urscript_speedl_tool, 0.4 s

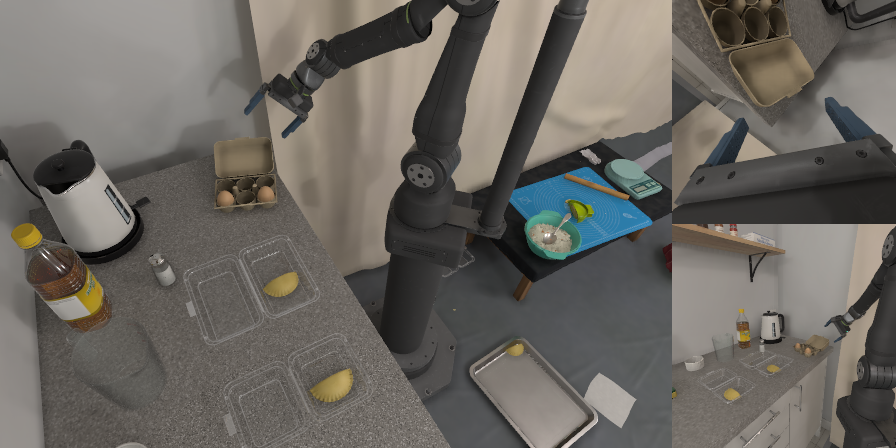R -184 686 965, -69 72 -11, -71 -69 -11, 110. Camera 818, 0 75 66, 100 1 0

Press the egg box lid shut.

speedl(in_tool([-0.009, -0.029, 0.124, 0.00, 0.00, 0.00]), a=5)
rq_move(0)
